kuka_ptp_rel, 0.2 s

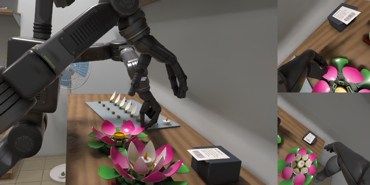R joints 130 99 -83 117 -87 94 -162, 329 -462 302, 0 0 -100, 100 0 0, 96, tips 15 -12 123, 21 106 124, 4 106 125, -13 107 122, -28 104 102. L joints 104 -1 -101 92 78 -77 91, 412 -129 96, -30 0 -96, -95 9 29, 0, tips 15 -39 124, 23 -52 125, 6 -52 125, -10 -43 56, -22 -42 51. Torso joints 245. Base. Camera 129 -1041 425, 26 94 -21, 97 -25 6

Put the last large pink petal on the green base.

L: PTP_REL {A1 0.01, A2 0.17, A3 -0.03, A4 0.07, A5 0.00, A6 0.05, A7 -0.10}
L: GRIP(0.4)
